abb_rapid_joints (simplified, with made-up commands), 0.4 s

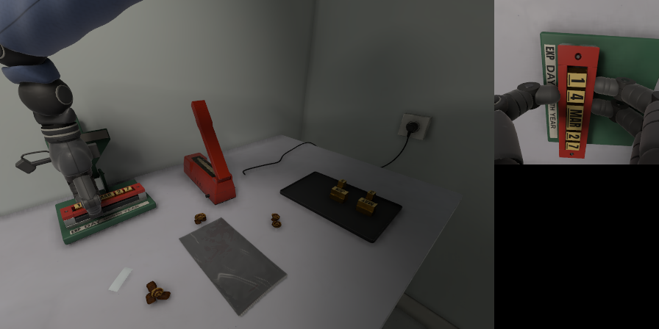R joints 82 -13 -116 40 -69 13 134, 894 195 41, -1 -2 -100, 97 22 -1, 35, tips 0 -30 156, 15 27 158, -15 27 158. Torso joints 785. Base. Camera 329 82 370, 79 -44 -44, -48 -87 0
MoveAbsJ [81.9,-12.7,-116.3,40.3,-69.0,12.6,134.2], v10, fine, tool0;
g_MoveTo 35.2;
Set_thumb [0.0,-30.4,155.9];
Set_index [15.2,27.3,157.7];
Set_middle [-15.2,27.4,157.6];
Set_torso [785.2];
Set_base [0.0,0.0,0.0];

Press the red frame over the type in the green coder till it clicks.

MoveAbsJ [82.2,-12.4,-115.9,41.1,-69.4,12.4,134.4], v10, fine, tool0;
g_MoveTo 20.2;
Set_thumb [0.0,-11.7,149.6];
Set_index [15.2,14.1,153.2];
Set_middle [-15.2,14.3,153.1];
